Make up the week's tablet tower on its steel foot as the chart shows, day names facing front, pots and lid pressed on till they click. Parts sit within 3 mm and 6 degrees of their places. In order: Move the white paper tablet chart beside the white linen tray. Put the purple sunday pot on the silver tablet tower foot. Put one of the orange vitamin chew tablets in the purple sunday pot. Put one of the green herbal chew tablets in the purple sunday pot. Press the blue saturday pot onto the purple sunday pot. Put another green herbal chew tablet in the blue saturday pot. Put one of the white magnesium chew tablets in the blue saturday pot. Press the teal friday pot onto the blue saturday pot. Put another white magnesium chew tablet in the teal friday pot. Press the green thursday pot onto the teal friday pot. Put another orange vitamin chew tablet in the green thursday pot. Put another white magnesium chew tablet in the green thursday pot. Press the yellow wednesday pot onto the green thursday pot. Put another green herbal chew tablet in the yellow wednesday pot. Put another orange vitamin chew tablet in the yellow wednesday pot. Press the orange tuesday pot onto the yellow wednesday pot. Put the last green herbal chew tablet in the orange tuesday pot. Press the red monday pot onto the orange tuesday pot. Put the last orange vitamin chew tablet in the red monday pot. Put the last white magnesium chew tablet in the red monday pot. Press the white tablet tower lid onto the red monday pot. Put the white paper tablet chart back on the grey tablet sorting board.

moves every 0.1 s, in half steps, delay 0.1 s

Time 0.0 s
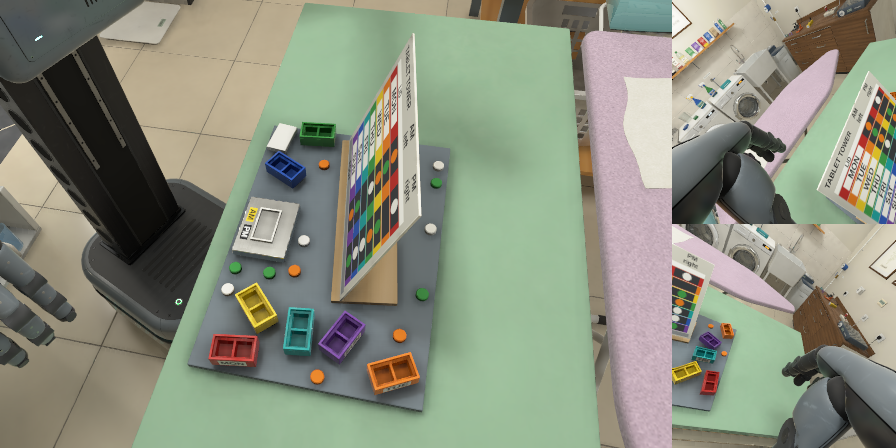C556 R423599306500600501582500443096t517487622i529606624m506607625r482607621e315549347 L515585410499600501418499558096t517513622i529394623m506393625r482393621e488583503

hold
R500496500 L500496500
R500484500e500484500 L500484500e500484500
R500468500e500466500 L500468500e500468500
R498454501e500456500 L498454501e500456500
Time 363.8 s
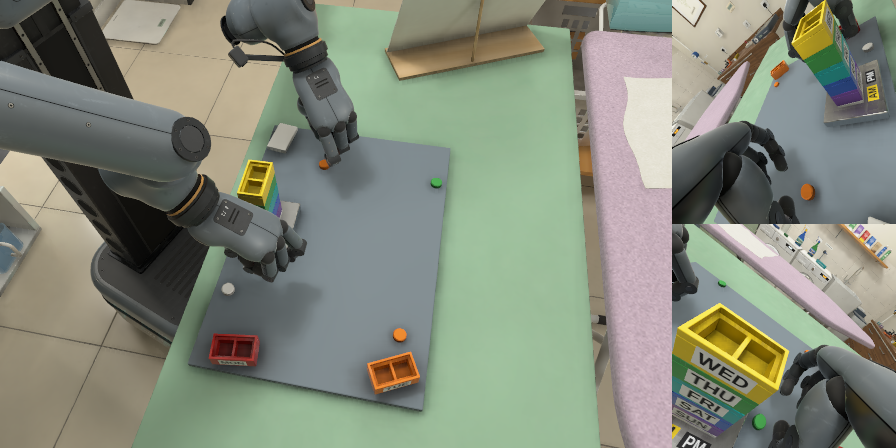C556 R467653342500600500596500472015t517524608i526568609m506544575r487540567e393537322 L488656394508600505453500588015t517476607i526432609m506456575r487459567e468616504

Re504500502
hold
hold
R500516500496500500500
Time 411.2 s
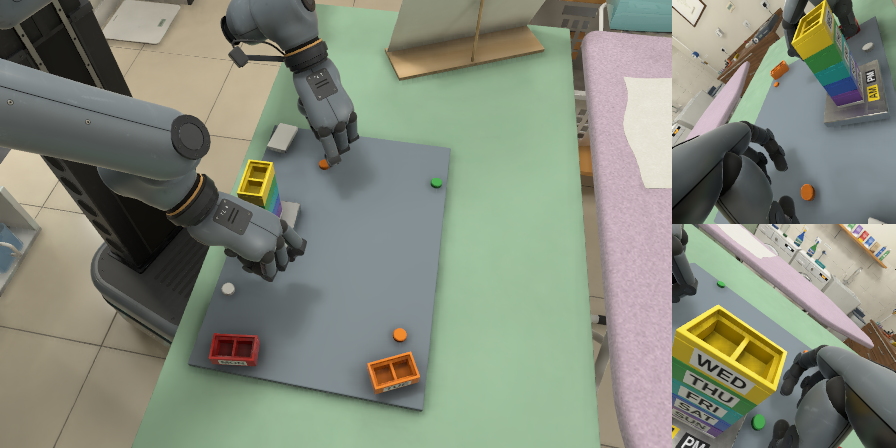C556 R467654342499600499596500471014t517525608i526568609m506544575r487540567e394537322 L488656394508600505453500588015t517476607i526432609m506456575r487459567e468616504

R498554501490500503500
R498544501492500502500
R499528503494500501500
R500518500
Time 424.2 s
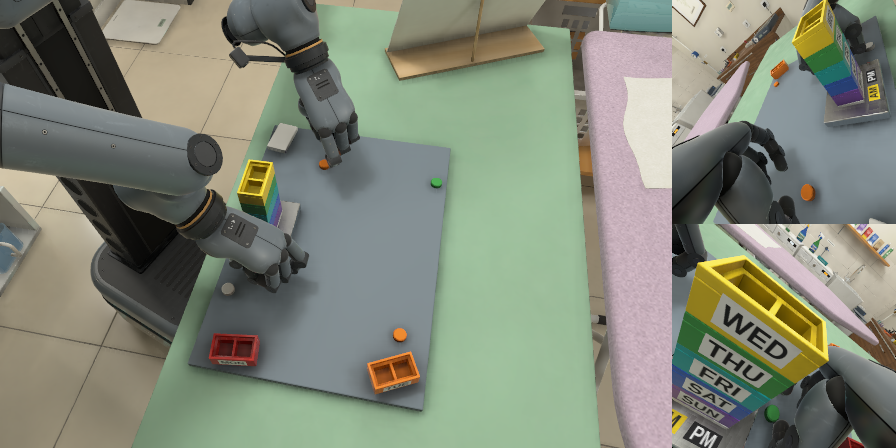C556 R467660342499600498596501471015t517524608i526569610m506544575r487540567e395544321 L489656394508600505453500588015t517476607i526432609m506456575r487459567e468616504

R501462502
R502482499
R500494500
R500500500
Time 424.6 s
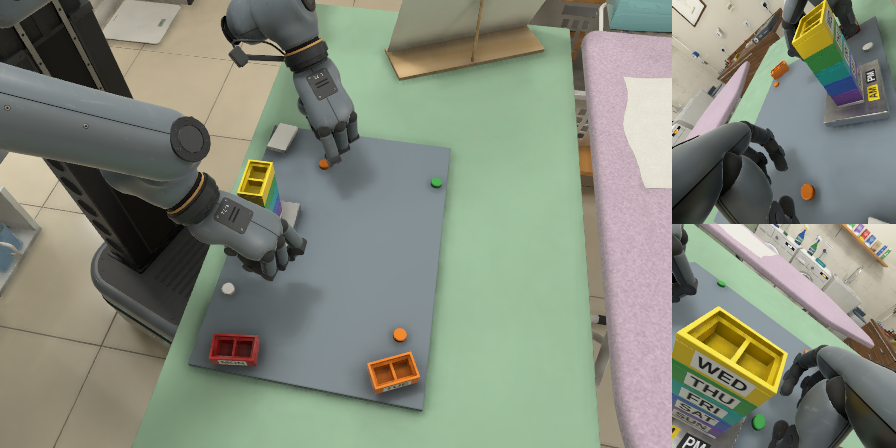C556 R467653342499600500596501471015t517524608i526568609m506544575r487540567e392538321 L488656394508600505453500588015t517476607i526432609m506456575r487459567e468616504

hold
R498502501
R501516502497500499500
R501534502494500501500
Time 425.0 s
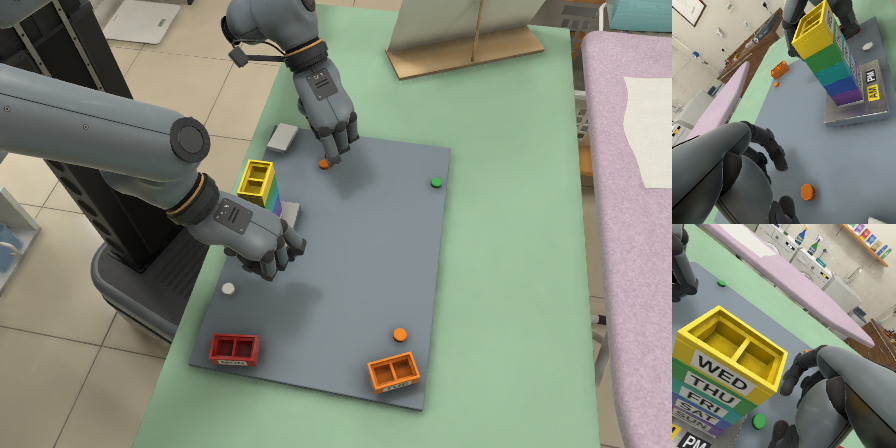C556 R467653342499600499596501471015t517524608i526568609m506544575r487540567e392538321 L488656394508600505453500588015t517476607i526432609m506456575r487459567e468616504

R501550502490500503500
R500554500489500502500
R499544503493500500500
R498528501496500500500
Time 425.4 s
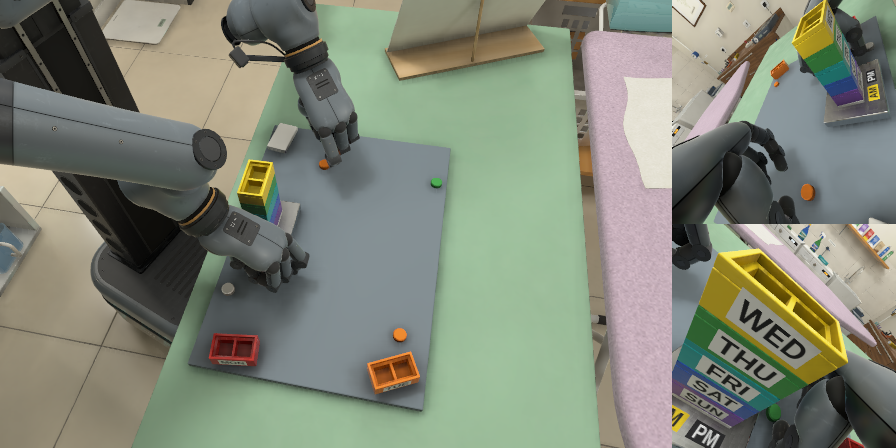C556 R467664343497600493596500471015t517524608i526568609m506544575r487540567e397545321 L489656394508600505453500588015t517476607i526432609m506456575r487459567e468616504

R500518500
R500514500
hold
Ri500501501
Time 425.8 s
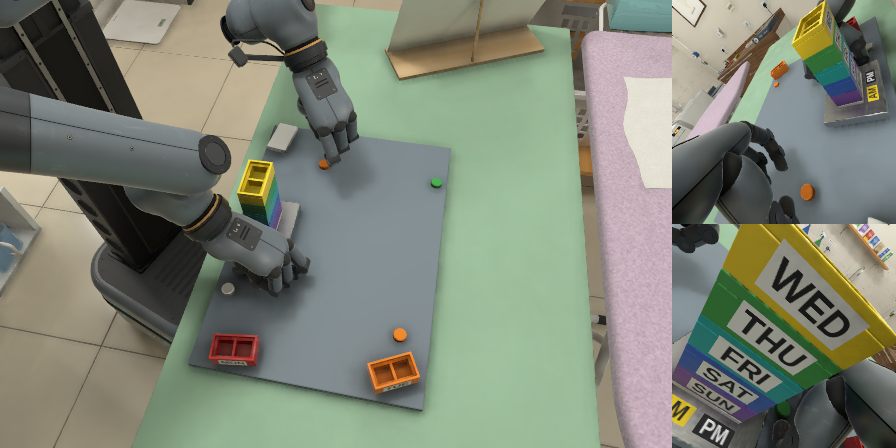C556 R467667343498600492596500471014t517524607i526567608m506544575r487540567e399549321 L488656394508600505453500588015t517476607i526432609m506456575r487459567e468615504

hold
hold
R497494499504500500500i500502501
R499476498510500497500
R501452497510500497500e478458499
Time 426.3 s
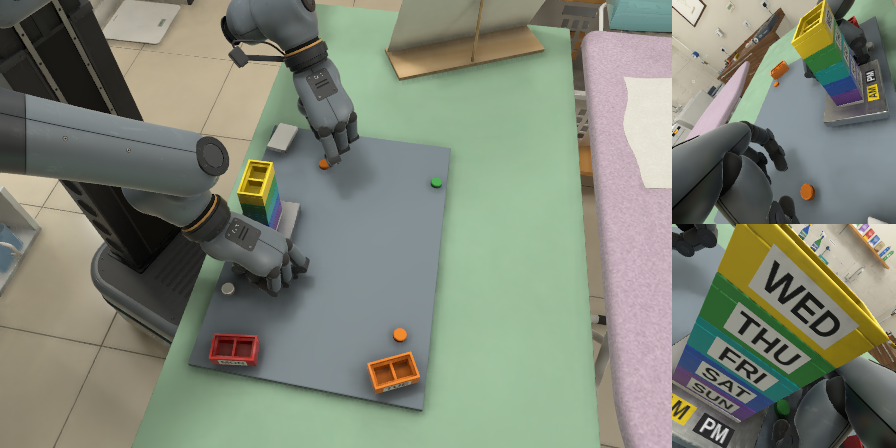C556 R467666343498600494596500471015t517525608i526568609m506544575r487540567e398549321 L488656394508600505453500588015t517476607i526432609m506456575r487459567e468616504

R498436501510500497500i500499500
R498444501i500499500
R500462500
R500482500
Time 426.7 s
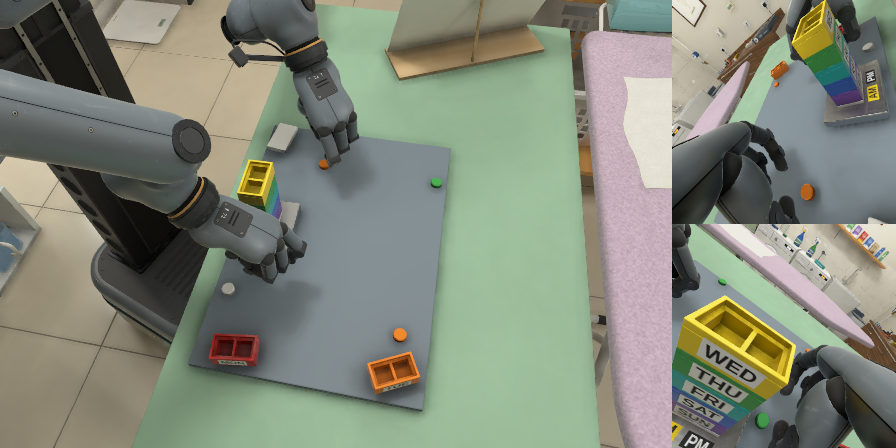C556 R467654343500600499596499471015t517524608i526568609m506544575r487540567e392540321 L488656394508600505453500588015t517476607i526432609m506456575r487459567e468616504

hold
hold
hold
R500516500497500502500
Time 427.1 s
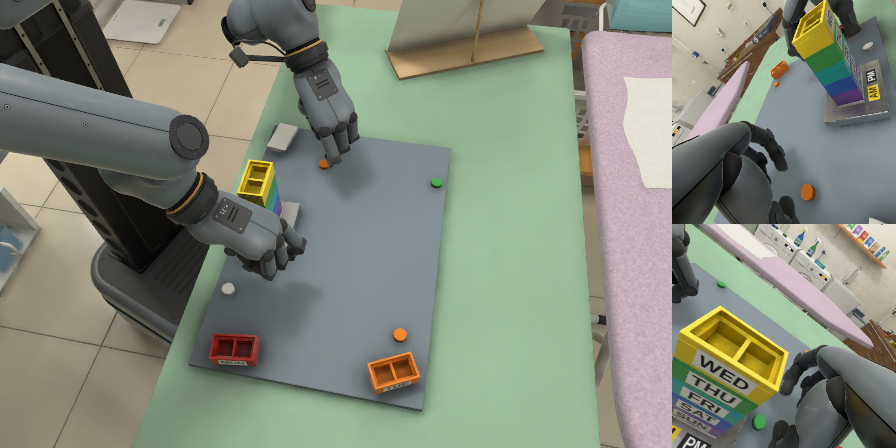C556 R467653343500600499596500471015t517524608i526568609m506544575r487540567e392538321 L488656394508600505453500588015t517476607i526432609m506456575r487459567e468616504

R500536500492500502500
R501550502490500503500
R503554501490500503500
R500544500494500501500
